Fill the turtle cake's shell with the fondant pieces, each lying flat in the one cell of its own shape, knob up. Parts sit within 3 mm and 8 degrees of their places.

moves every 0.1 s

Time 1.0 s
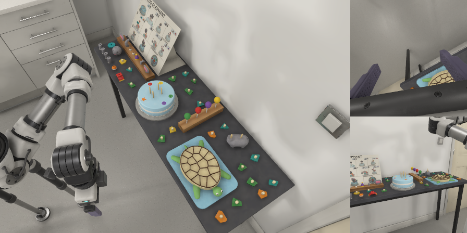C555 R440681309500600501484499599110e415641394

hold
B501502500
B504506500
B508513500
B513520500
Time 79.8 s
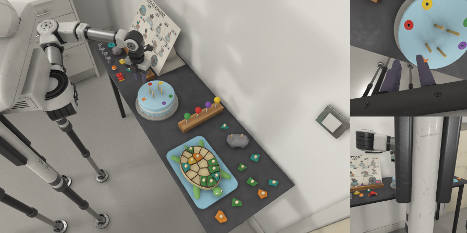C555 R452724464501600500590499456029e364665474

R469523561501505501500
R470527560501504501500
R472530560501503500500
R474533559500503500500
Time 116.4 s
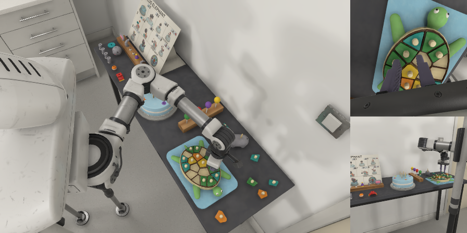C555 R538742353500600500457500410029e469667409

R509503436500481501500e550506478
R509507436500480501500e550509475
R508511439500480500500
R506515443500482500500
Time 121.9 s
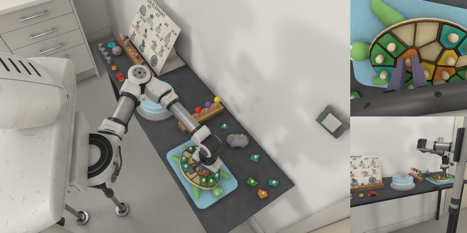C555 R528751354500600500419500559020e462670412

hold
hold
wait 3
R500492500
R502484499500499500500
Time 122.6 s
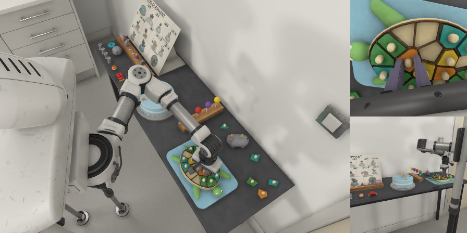C555 R528750354500600500419500559019e462670412

R511481498500495500500
R523483496500489500510
R537489495500484501500
R547494493500480500500
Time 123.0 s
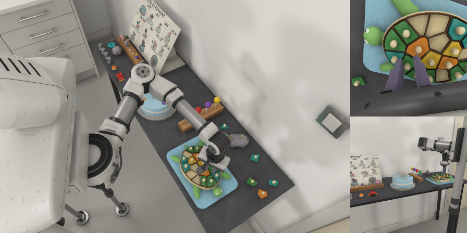C555 R536743353500600500412500547019e468667409

R555501491500478500500e545509481
R559506490500476500500
R561512490500476500500
R559516490500476500500
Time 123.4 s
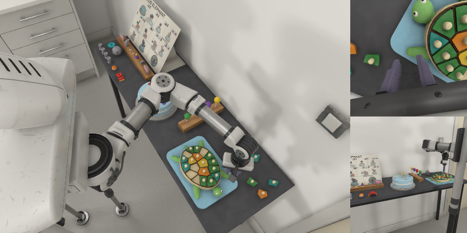C555 R559745349499600500401499517029e487671400

R554518491500478499500
R547518492500481499500
R535514495501487499500
R522510497501491499500
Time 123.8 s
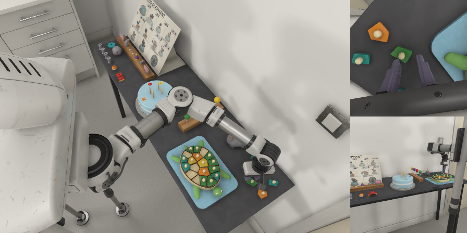C555 R578751346499600500400499491029e501676389

R511505499
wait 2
R500500500500500500500
hold
R500500500
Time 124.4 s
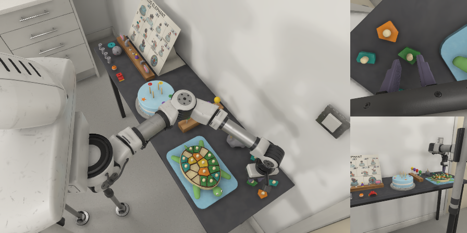C555 R581753346500600500401500487029e503677387

R499505501
R498513501
R498517501500500500492
R499514500
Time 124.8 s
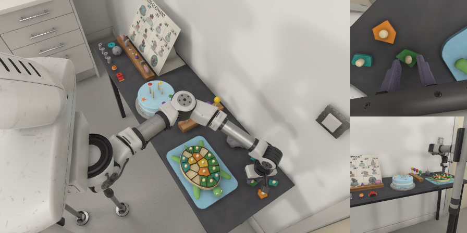C555 R580757346500600500401500487029e503679387

R500508500
hold
hold
R500500500
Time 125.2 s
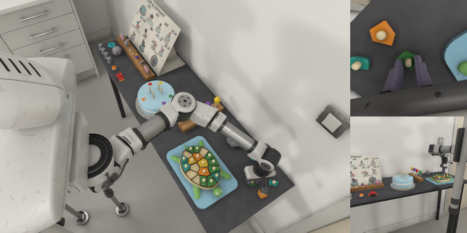C555 R580759346500600500401500487021e503680387

R500500500500500500479
hold
hold
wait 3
R500495500
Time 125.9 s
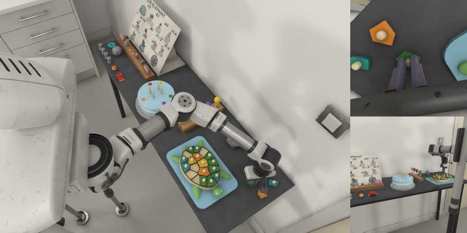C555 R580759346500600500401500487011e503680387

R499489501500501500500
R492481506500508500500
R482477512500516500500
R472475519499525500500
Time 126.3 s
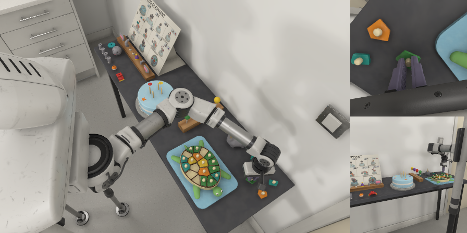C555 R577752348500600500400500497011e500676391

R464476524500531500500
R457478528500535500500
R452480530500538500500
R448485532500541501500
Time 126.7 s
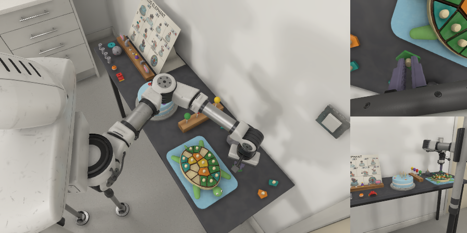C555 R561743359501600500410501543011e483670403

R447490533500542501500
R449496532500540501500
R453501530500537500500e447502517
R459507526500533500500
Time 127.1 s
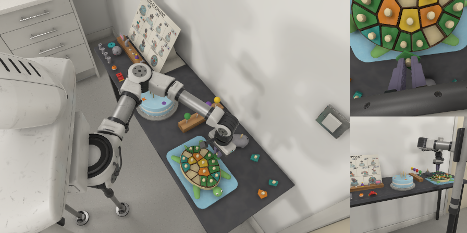C555 R540741371500600500446500584011e461667412

R466512521500528500500
R476514514500521500500
R486513508500514500500
R494508504
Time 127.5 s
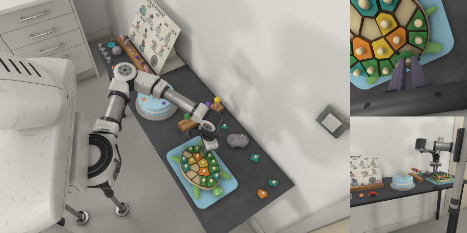C555 R529746378500600500475500597011e449670414

hold
hold
hold
R499503500
R498506501500501500500
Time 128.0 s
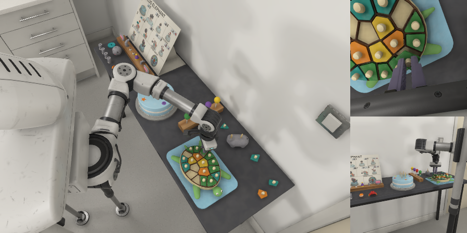C555 R529747378500600500476500597011e448670414

R498508501
R500508501
R500507500
R500505500500500500510
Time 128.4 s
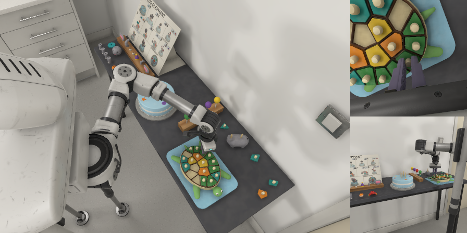C555 R529750378500600500477500597011e448672414

R499503500500500500509
hold
hold
hold
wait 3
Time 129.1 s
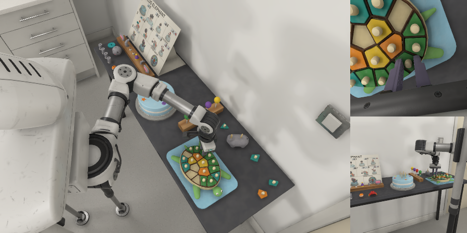C555 R528751378500600500477500597020e448672414

R501492500
R501484502
R505480510501497500500
R510483520500495500509
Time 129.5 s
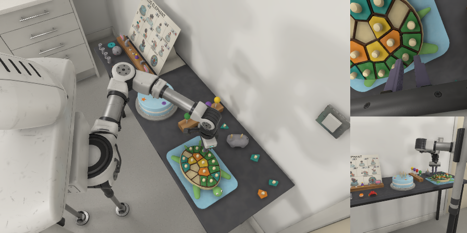C555 R530745381500600500475500597020e448669414

R517488531500493500500
R521494539500492501500
R526500544500490500500
R530505546500489500500
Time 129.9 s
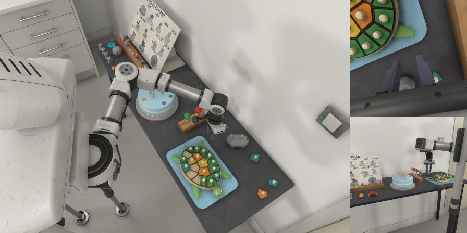C555 R539743397500600500463500593029e451669414

R532510547500489500500
R533514544501490500500
R533517537501491500500
R532519529501492499500
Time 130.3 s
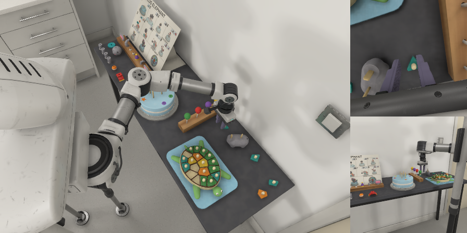C555 R552748413499600499451500587029e462674412

R526517519501493499500
R518513511501495499500
R510507504
hold
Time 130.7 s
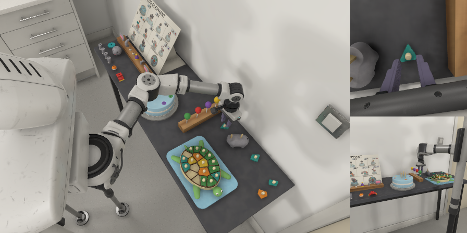C555 R558753417500600500446500584029e470678409

hold
hold
hold
R500508500
R499515500500500500492
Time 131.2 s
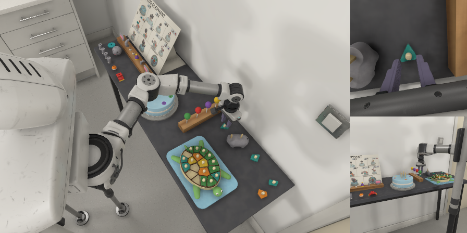C555 R558754417500600500446500584029e470678409

R499517499
R500511499
R500505500
R500502500
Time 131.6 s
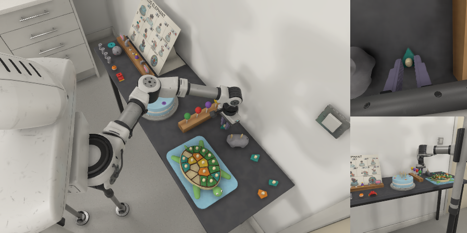C555 R558759417500600500446500584021e470681409

hold
R500500500500500500479
hold
hold
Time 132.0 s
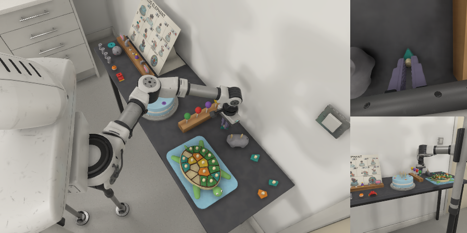C555 R558759417500600500446500584011e470681409

hold
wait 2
R500495500
R499488500500499500500
R493478497500492500500
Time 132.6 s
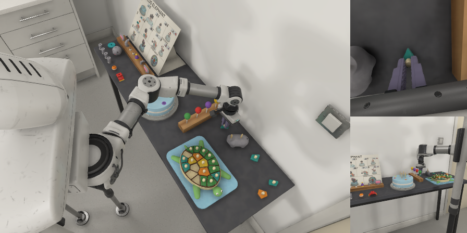C555 R558757417500600500446500584010e470680409

R486471492499484500500
R479467483499476500500
R474468473499471501500
R471473460500466501500e473481506
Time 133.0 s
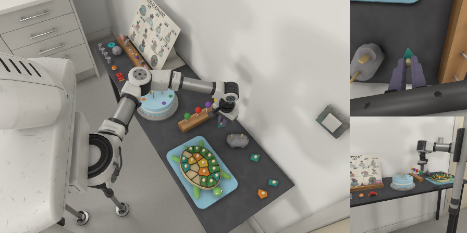C555 R550745411501600500423500564010e461671412

R469478450499463501500
R468485442499461501500
R468490437499459501500
R469496434499459501500
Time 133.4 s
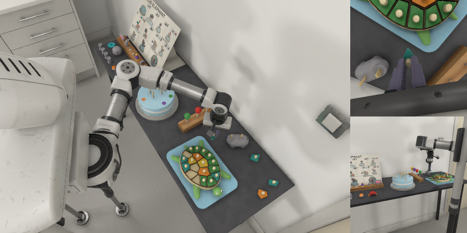C555 R538738389500600501401500516010e452664413

R471501433499460501500
R472506433499462501500
R473509435499465501500
R476513441499470500500
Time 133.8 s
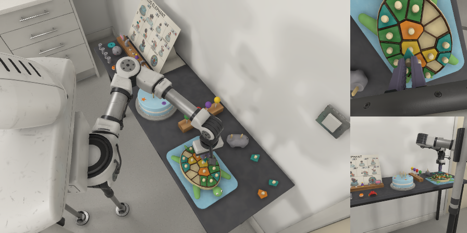C555 R527739362500600501407500464010e455661412

R479516449499475500500
R485517462499482500500
R490515475499488501500
R496509488500494500500
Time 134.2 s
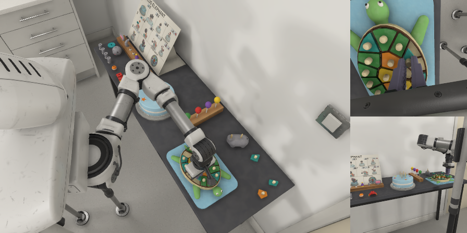C555 R520746346500600500420500440010e462663411

hold
R500501500
hold
R500500500
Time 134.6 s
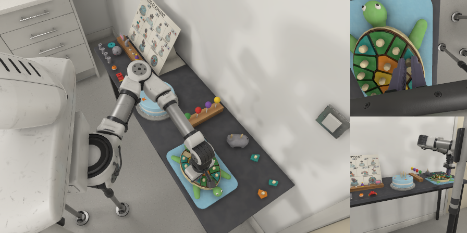C555 R520747345500600500421500439010e463663411

R500501500499501500500
R500504500500504500500
R499507501500504500500
R499508500
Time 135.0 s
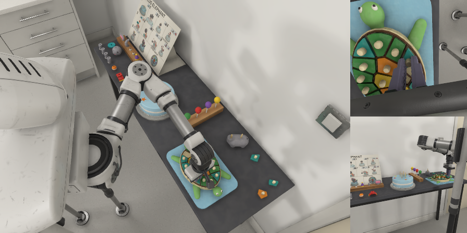C555 R520748345500600500419500442010e463664411

R500507500e500508501
R501505500
R500503500500500500510
R500502500500500500509
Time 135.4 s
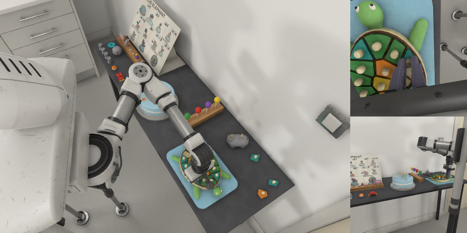C555 R520750345500600500419500442010e463666411

hold
hold
hold
hold
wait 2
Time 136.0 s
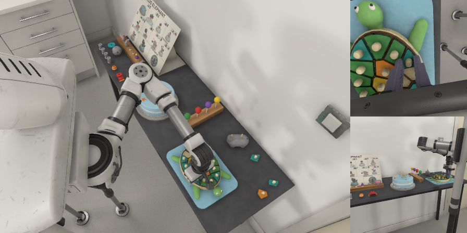C555 R520751345500600500419500442019e463667411

R500492500
R502484501500502500500
R511480505500507500500
R523483510500513500510
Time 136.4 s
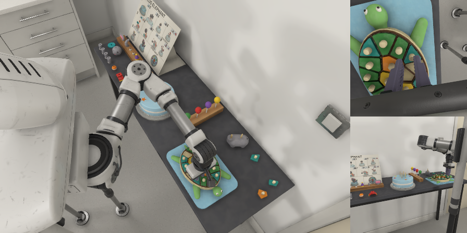C555 R523745347500600500415500447019e463664411

R539489516500519500500
R550494521500524500500
R559500524500529500500
R564504526500532500500
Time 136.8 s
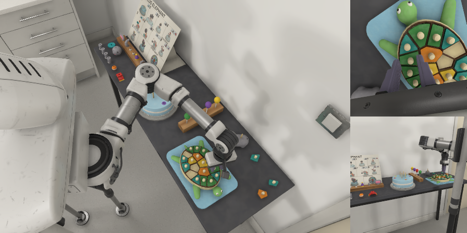C555 R543743355499600499402499479029e471664408

R566509527500533499500
R566511528500533499500
R565514527501532499500
R564515526501531499500
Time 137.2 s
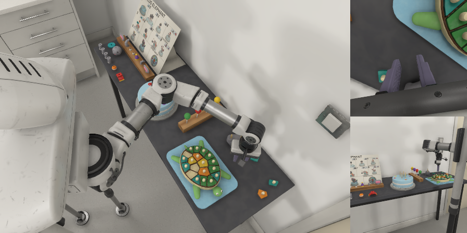C555 R569747366499600500403499524029e486671401

R558515524501527499500
R550514521500523499500
R536511516501517498500
R524508510501511498500
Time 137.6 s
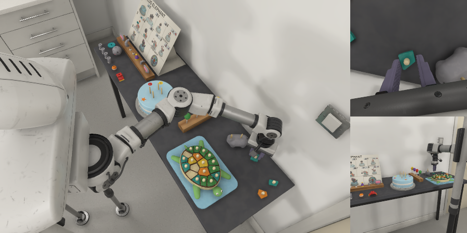C555 R587752374499600500414500551029e500677391

R512504505501505499500
hold
hold
R500500501
hold
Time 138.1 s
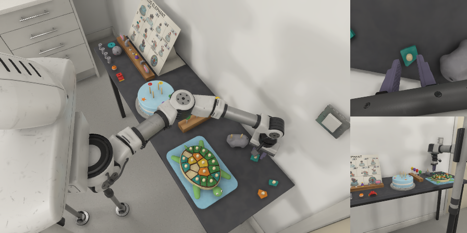C555 R589753375500600500416500553029e502678388

R500505501
R500513501
R499517502500500500492
R500514501
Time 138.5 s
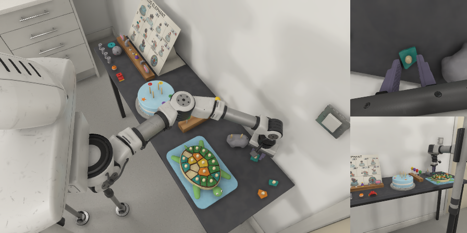C555 R589757375500600500415500553029e502680388

R500508500
hold
R500501500
hold
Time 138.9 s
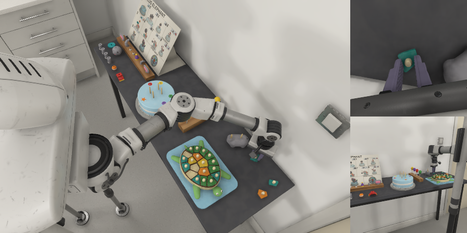C555 R589759375500600500415500553021e502682388

R500500500500500500479
hold
hold
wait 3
R500495500
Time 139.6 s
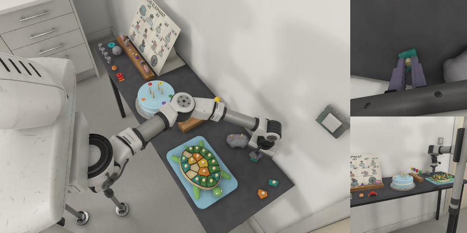C555 R589759375500600500415500553011e502682388

R498489499
R487480496500502500500
R473475492500505500500
R457473488500507500500
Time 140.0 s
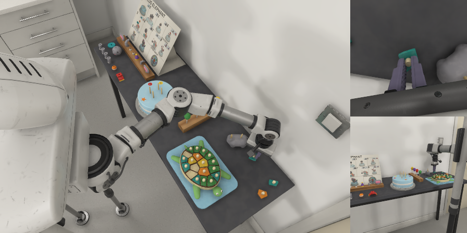C555 R584752374500600501417500556011e498677392

R446476483499509500500
R438479480499510501500
R434482479500511501500
R431485479500512501500e455486522
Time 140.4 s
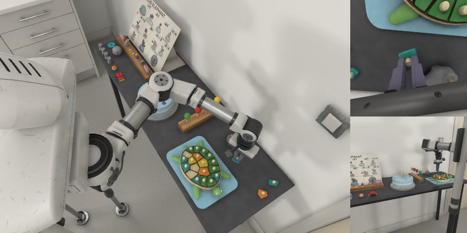C555 R561743366501600501425500566011e481668404

R430490478499512501500e454491520
R430494478499512501500
R431499478500511501500
R436505480500510501500
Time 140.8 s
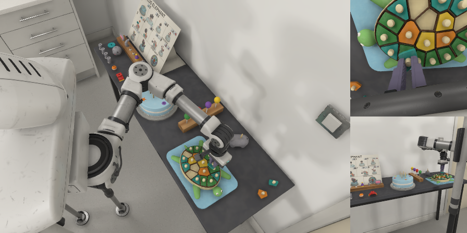C555 R533740357501600500437500578011e463664411

R444511483500508501500
R459514487499506501500
R473515491
R487510495500502501500
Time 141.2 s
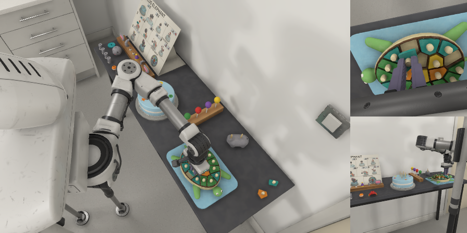C555 R516745352500600500444500583011e453665413

hold
R499500500
hold
hold
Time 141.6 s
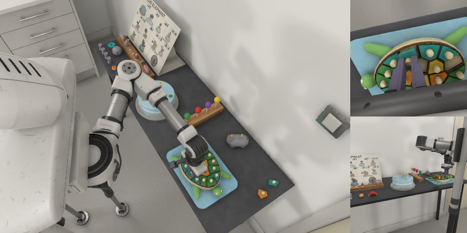C555 R514746351500600500445500583011e453665413

hold
R500503501
R499506502500499500500
R499508501
R499508500
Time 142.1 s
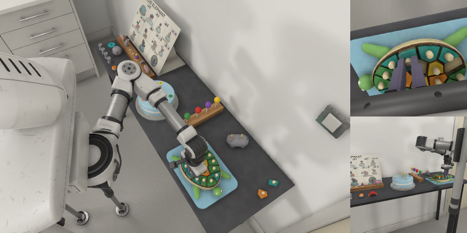C555 R514748352500600500444500583011e453666413

R499507500
R500505500500500500510
R500503500500500500509
R500501500
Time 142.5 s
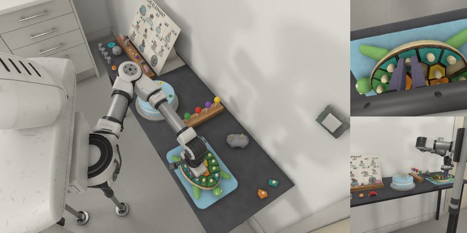C555 R514751352500600500444500583011e453667413

hold
hold
hold
hold
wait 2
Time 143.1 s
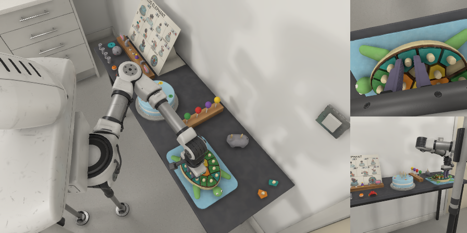C555 R514751352500600500444500583020e453667413

R500492500
R502485499
R513481497500497500500
R527482493500493500509
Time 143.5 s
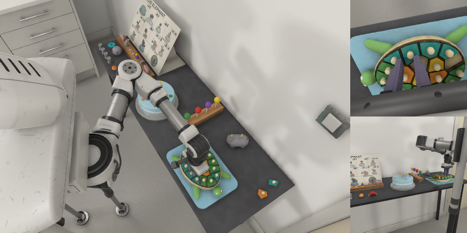C555 R517745351500600500442500582020e454665413

R544487489500488500500
R556493486500486500500e549506487
R564499484500484500500
R568503482500482500500
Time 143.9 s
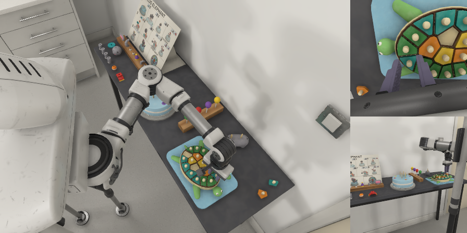C555 R540742345499600500427499568029e473666407

R569508482500481500500
R569511482500481499500
R569513483500481499500
R568515483500482499500
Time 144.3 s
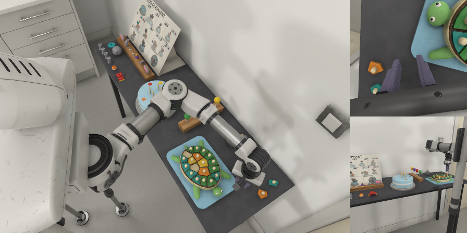C555 R568746338499600500411499546029e495671394

R563516484500485499500
R555515486500487499500
R541512491500490499500
R527508495500494499500
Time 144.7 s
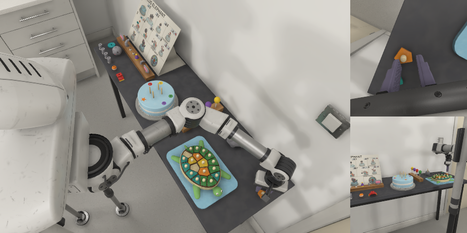C555 R588752333499600499405499531029e511677378

R514504498
R505502499501499499500
hold
R500500501
